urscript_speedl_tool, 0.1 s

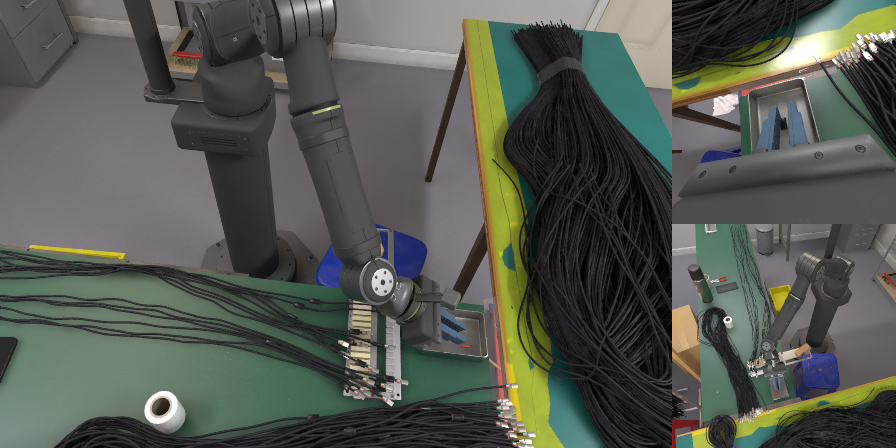R 249 757 361, 78 62 -9, -11 0 -99, 13. Camera 793, 3 78 62, 100 -4 0

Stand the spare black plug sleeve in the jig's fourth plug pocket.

speedl(in_tool([-0.038, -0.025, -0.045, 0.04, 0.22, 0.04]), a=5)
rq_move(192)
